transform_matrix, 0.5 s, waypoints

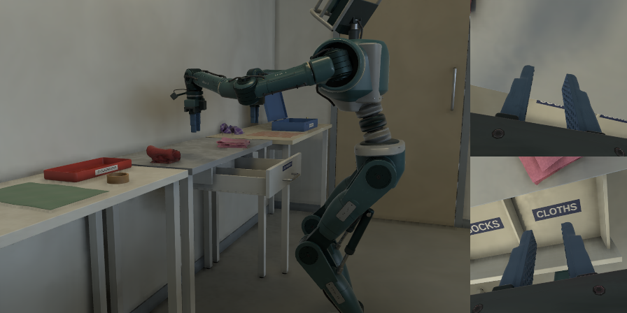R 489 -163 909, -1 5 -100, -1 -100 -5, 28. L 614 181 895, 1 -5 -100, 10 -99 5, 32. Base. Camera -218 1720 1048, 39 -91 -15, -92 -39 0
right matrix: 1.000 -0.006 -0.014 0.489 -0.005 -0.999 0.049 -0.163 -0.014 -0.049 -0.999 0.909; gripper: 0.028
left matrix: 0.994 0.104 0.011 0.614 0.105 -0.993 -0.054 0.181 0.005 0.054 -0.999 0.895; gripper: 0.032
base: 0.000 0.000 0.000

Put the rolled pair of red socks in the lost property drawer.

right matrix: 1.000 -0.006 -0.015 0.489 -0.005 -0.999 0.048 -0.163 -0.015 -0.048 -0.999 0.909
left matrix: 0.994 0.104 0.010 0.613 0.105 -0.993 -0.054 0.181 0.005 0.055 -0.998 0.895
base: 0.057 0.039 0.003
